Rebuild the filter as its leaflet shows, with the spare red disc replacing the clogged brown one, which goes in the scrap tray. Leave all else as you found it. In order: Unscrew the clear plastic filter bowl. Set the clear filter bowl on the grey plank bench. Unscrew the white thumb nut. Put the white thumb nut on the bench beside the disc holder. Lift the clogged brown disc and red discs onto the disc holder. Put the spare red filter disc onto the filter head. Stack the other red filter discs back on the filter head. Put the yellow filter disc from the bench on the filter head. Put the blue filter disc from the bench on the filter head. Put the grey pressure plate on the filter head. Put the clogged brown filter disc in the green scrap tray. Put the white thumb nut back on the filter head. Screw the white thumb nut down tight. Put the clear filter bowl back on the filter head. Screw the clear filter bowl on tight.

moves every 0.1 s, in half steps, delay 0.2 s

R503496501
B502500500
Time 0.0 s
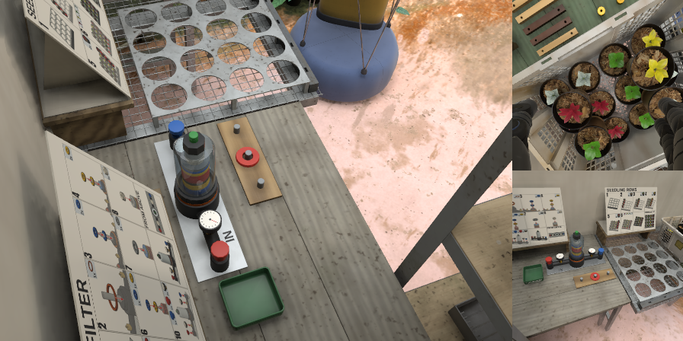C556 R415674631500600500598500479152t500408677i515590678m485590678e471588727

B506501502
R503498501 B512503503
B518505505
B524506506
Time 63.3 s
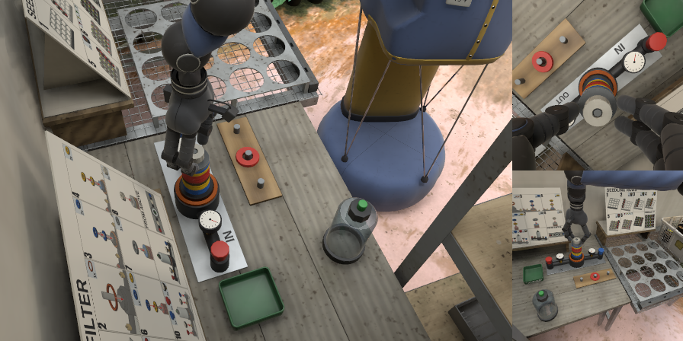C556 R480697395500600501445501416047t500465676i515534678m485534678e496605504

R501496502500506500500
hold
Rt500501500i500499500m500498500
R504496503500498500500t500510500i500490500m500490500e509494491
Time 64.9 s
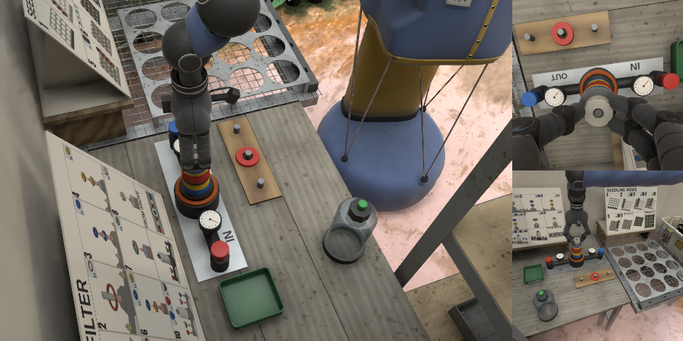C556 R480697395500600500534500406028t500473676i515524677m485523677e504595504

R503496501500392500500
R504496503497394499500
R504496503497392499500
R504496503498392501500
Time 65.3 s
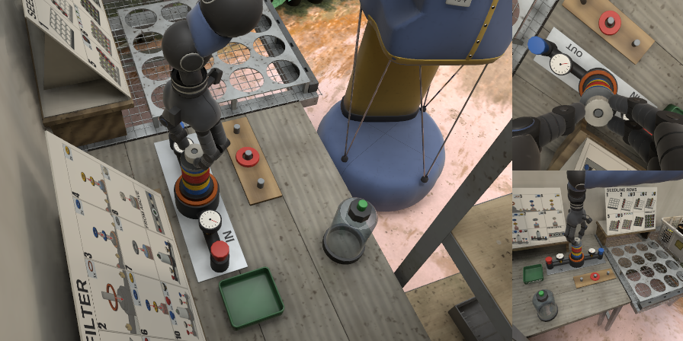C556 R480697395500600501591500458028t500473676i515523677m485523677e512587502

R505496502500394500500
R505496502500394500500
R504496503500392500500
R505496504497392499500
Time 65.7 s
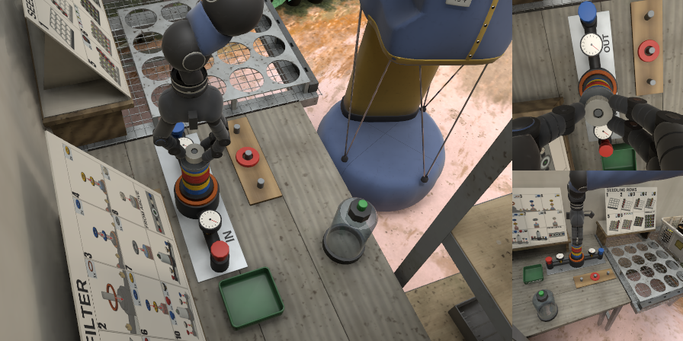C556 R480697394500600500594500534028t500473676i515523677m485523677e521581500

R505496504497398499500e524488485
R505496504500402500500e508498489
R504496503500402500500e497506490
R505496504499402498500e492510493
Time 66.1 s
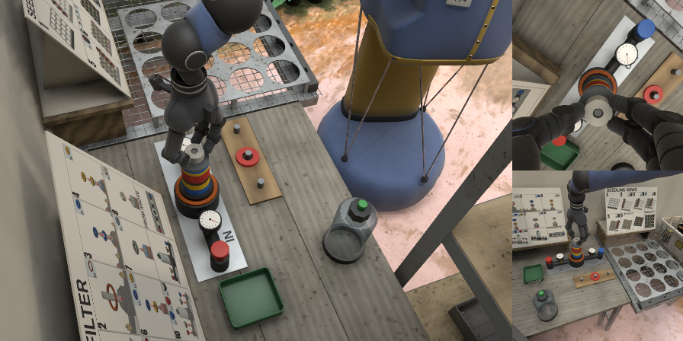C556 R480697394500600500544500590028t500473676i515523677m485523677e527577499

R505496504499402498500e495510494
R503496505500402500500e494510492
R503496505498402501500e494508492
R502496504500402500500e493508490
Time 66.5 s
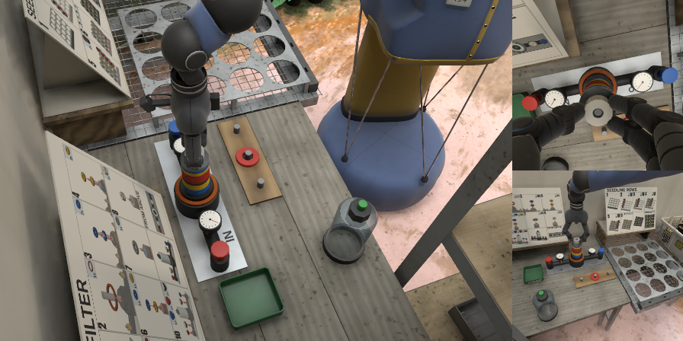C556 R480697394501600500473500596028t500473676i515523677m485523677e527577499

R502496504500402500500e495510489
R502496504500404500500e495510489
R502496504500404500500e495510491
R502496504500402500500e493508490
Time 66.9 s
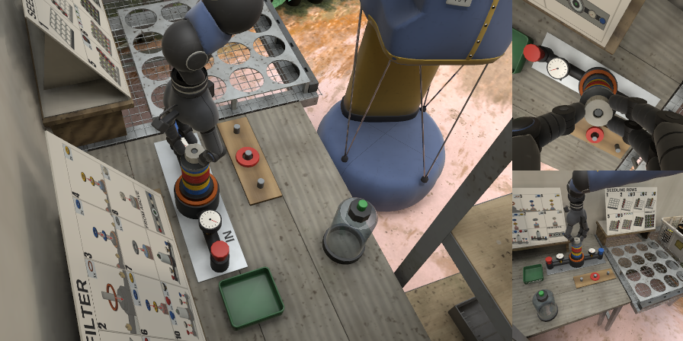C556 R480697394500600500416500554028t500473676i515523677m485523677e527577499

R502496504500414500500e493508490
R502496504500450500500
hold
hold
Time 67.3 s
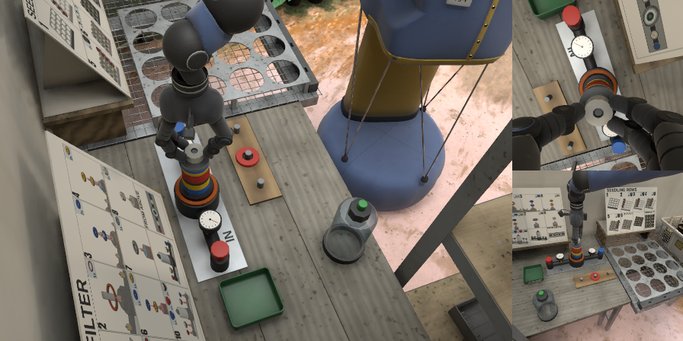C556 R480697394500600500400500493028t500473676i515523677m485523677e527576499

R502496504500504500500t500512496i500493498m500493498
R502496504500508500500t500506498i500497499m500497499
R502496504500514500500t500499500i500501500m500501500
R501496502500526500500t500498500i500502500m500502500
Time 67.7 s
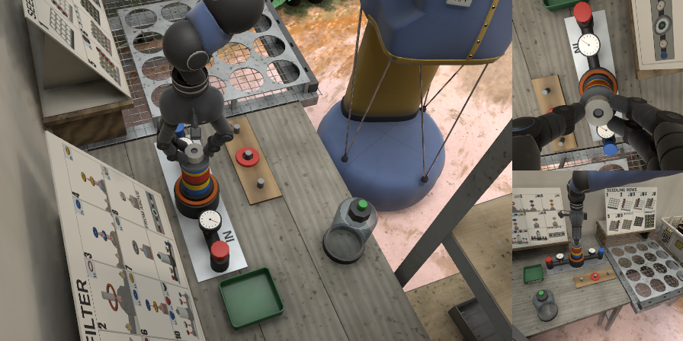C556 R480697394500600500400500491028t500473676i515524677m485523678e527576499

R501498502500560500500t500497500i500503500m500503500
R501498502500594500500t500497500i500504500m500504500
R502498504500608500500t500494500i500507500m500508500
R502496504500610500500i500506500e450542503
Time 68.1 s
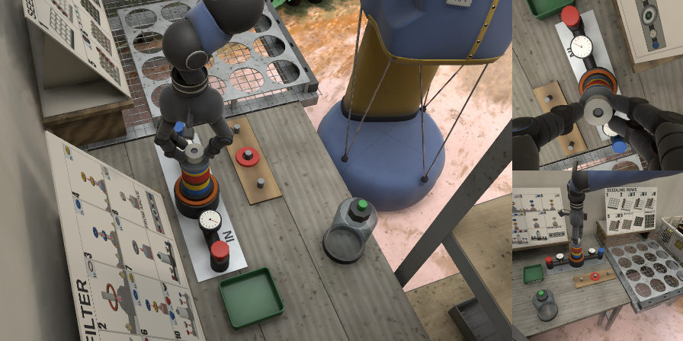C556 R480697395500600500403500523033t500470677i515526677m485526678e522580500

R503496501500610500500i500505500
R503496501500610500500
R503496501503610501500
R504496503503608501500
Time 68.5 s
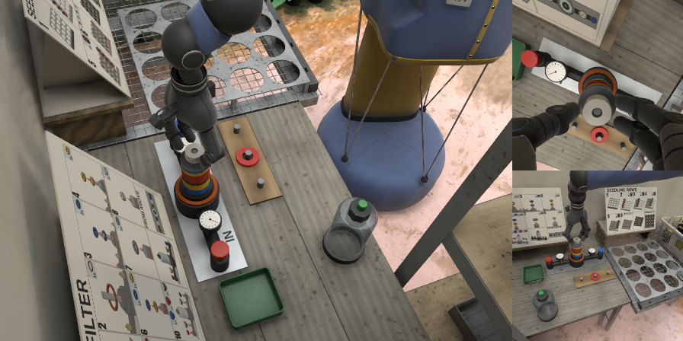C556 R480697394500600499450501587046t500465677i515533678m485533678e512587503

R504496503500606500500e461544493
R502498504500606500500
R499498503502604499500m500501500
R503496501502604499500
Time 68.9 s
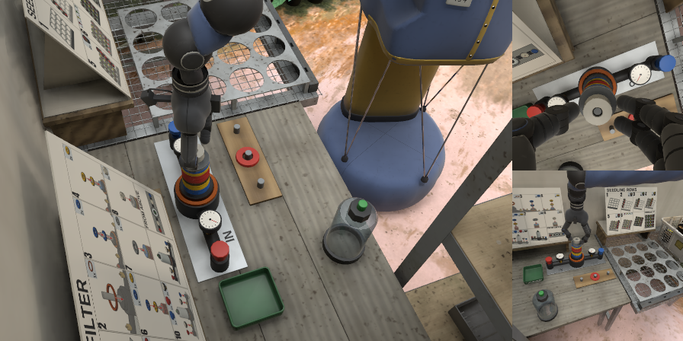C556 R480696394500600499527501596046t500465677i515534678m485533678e504594505

R504496500501604502500
R504496503501604502500
R502498504500602500500
R501498502500600500500
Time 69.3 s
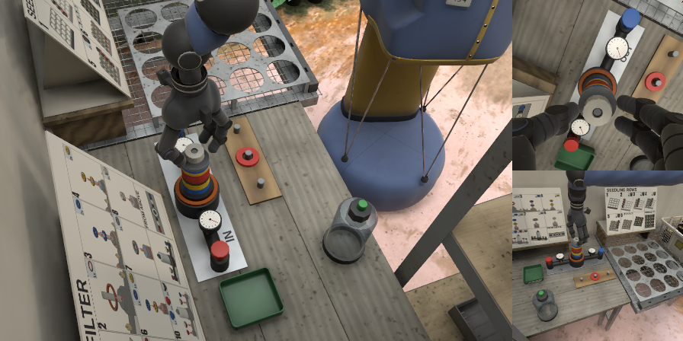C556 R480697394500600500586500550047t500465677i515534678m485534678e500600504

R501496502502596499500
R504496503502592499500
R504496503500590500500e493514490
R502496504500588500500e500504491
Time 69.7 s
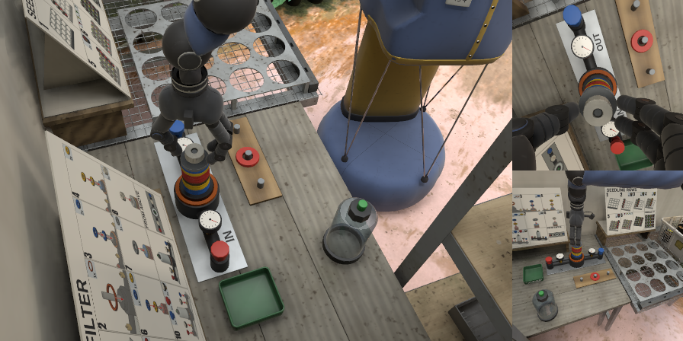C556 R480696394500600500598500480047t500465677i515534678m485534678e496605504

R503496501500588500500
R501498502500590500500
R501498502500592500500
R502496504500594500500e498508492
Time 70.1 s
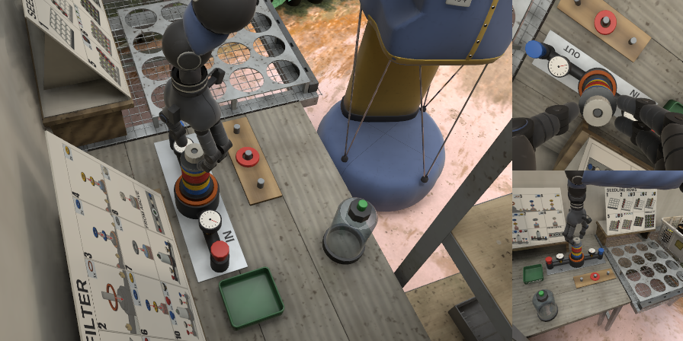C556 R480697394500600500565500424047t500465677i515534678m485534678e495607504

R504496503501596502500
R504494503501596502500e502502490
R501496502500594500500e501502493
R501496502500594500500e501504493
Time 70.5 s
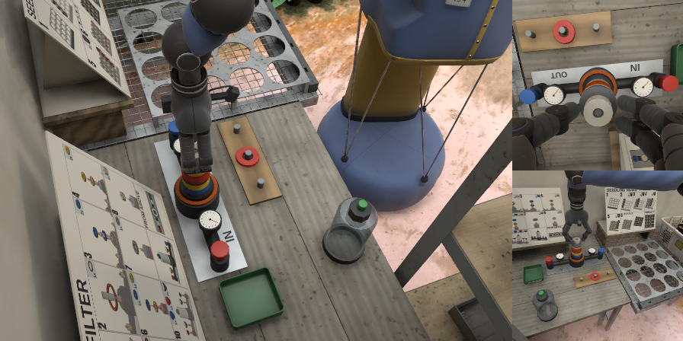C556 R480697394500600500501500400047t500465677i515534678m485534678e495607503

R502496504500596500500e501506493
R504496503500596500500e499504494
R504496503500580500500
R504496503500544500500
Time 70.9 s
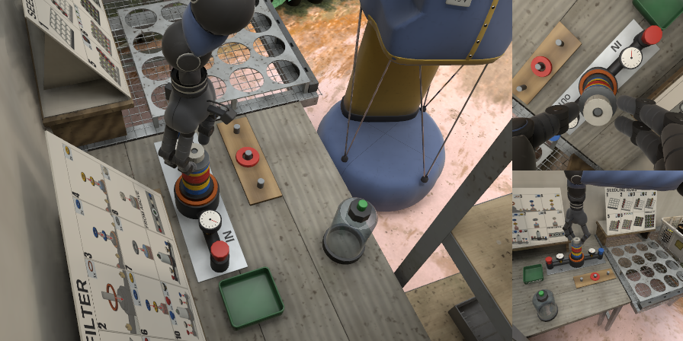C556 R480697395500600501437500423047t500465677i515534678m485534678e495607503

Re502504495
hold
hold
R501494502498498501500t500507500i500494500m500494500e504498494
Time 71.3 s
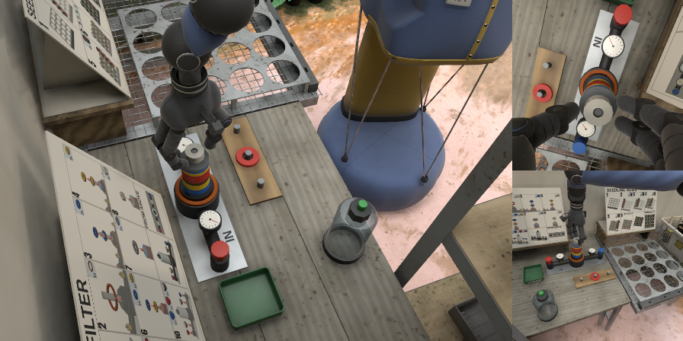C556 R480697395500600501417501444047t500465677i515534678m485534678e495607503

R501496502500496500500t500512500i500489500m500489500e510492493
R502496504500494500500t500511500i500489500m500489500
R503496501500488500500t500501499i500501500m500501500
R501496502498454501500t500504497i500500499m500500499
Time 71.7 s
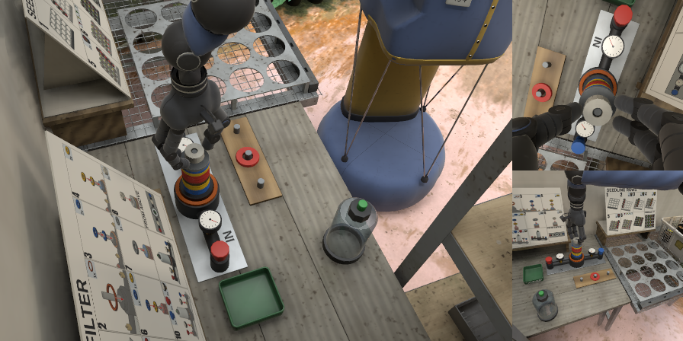C556 R480697395500600501419501442033t500472677i515527678m485527678e496605504

R501494502498418501500t500510496i500495498m500496498
R502492504500400500500t500513495i500492497m500492497
R501494502500396500500t500512496i500494498m500494498
R500492500500396500500t500514496i500493498m500492498
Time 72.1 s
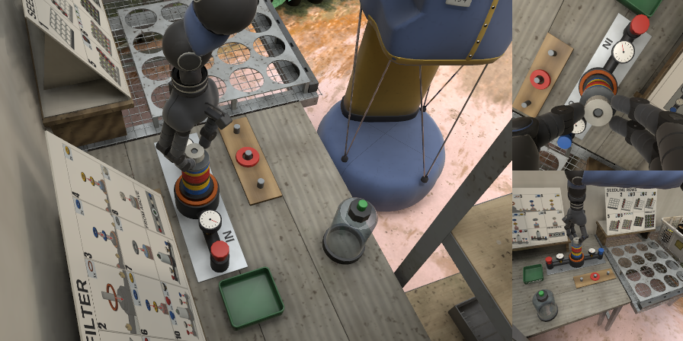C556 R480696395500600500448500414029t500473676i515524677m485525677e499602504

R501490502500396500500
R503492501498396501500
R503490501497396499500e529470492
R502490499499394498500
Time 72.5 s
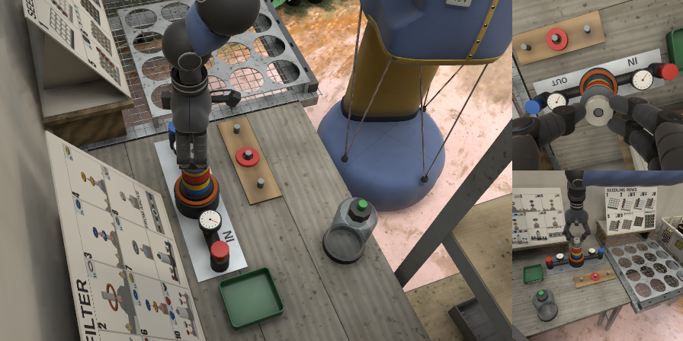C556 R480696395500600501521501402027t500474676i515524676m485524677e503596504

R504492500500392500500
R504492500498392501500t500514495i500492498m500491498
R504492500498392501500
R503492501498390501500
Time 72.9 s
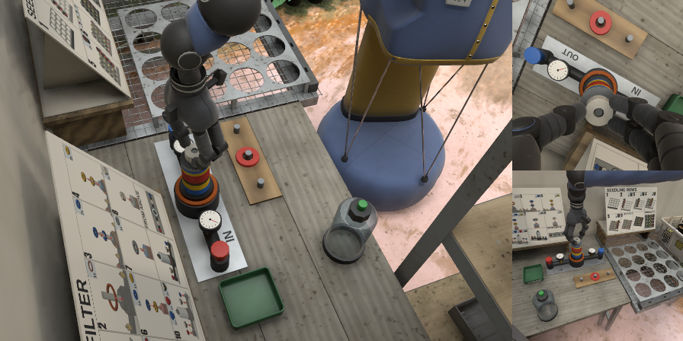C556 R479696395500600501584500445027t500474676i515524677m485524677e511588503

R505492502498390501500
R505492502499390498500
R505492502499392498500
R505492502498394501500
